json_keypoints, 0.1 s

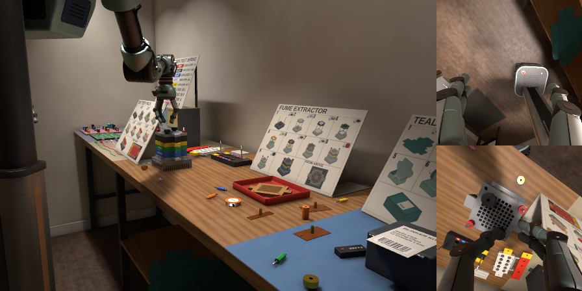R 602 -204 200, 0 0 -100, 31 95 0, 28, tips 0 -23 146, 12 23 147, -12 22 147. L 367 309 221, 0 0 -100, 0 -100 0, 126, tips 0 75 145, 12 -74 147, -12 -74 147. Base. Camera -797 -615 350, 97 13 -18, 14 -99 0
{"right": {"points": [602.7, -204.0, 320.4, 594.7, -227.1, 200.4, 610.0, -181.1, 200.3], "thumb": [0.0, -23.2, 146.0], "index": [11.5, 22.5, 146.8], "middle": [-11.5, 22.2, 147.2]}, "left": {"points": [367.4, 309.3, 341.5, 367.2, 236.1, 221.6, 367.2, 382.2, 221.4], "thumb": [0.0, 75.1, 145.4], "index": [11.5, -74.1, 146.5], "middle": [-11.5, -74.1, 146.5]}, "base": [0.0, 0.0, 0.000]}

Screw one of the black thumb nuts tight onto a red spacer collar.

{"right": {"points": [606.5, -213.3, 320.3, 611.8, -237.1, 200.3, 602.4, -189.4, 200.3], "thumb": [0.0, -23.3, 146.0], "index": [11.5, 22.2, 146.8], "middle": [-11.5, 22.3, 147.1]}, "left": {"points": [367.4, 309.5, 341.4, 367.3, 236.3, 221.4, 367.3, 382.4, 221.3]}, "base": [0.0, 0.2, 0.000]}
